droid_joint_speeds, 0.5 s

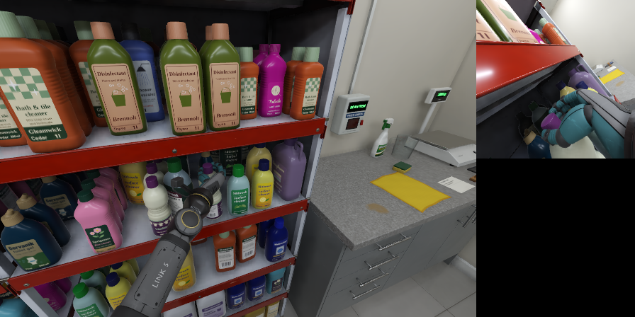R joints -88 71 -110 128 5 3 142, 514 -80 1257, 99 -15 -2, -15 -98 9, 25, tips 12 20 104, 19 57 105, 6 57 105. Torso joints 587. Base. Head -31 29. Camera 17 113 1585, 75 -45 -49, -52 -86 0

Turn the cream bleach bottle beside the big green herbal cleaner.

[-0.16, -0.78, -0.25, 0.24, -0.66, -0.99, -0.10, 0.88, 0.000, 0.000, 0.000, 0.000, 0.000, 0.000, 0.000, 0.000, 0.000, -0.002, 0.000, 0.000, 0.000, 0.00, 0.00]
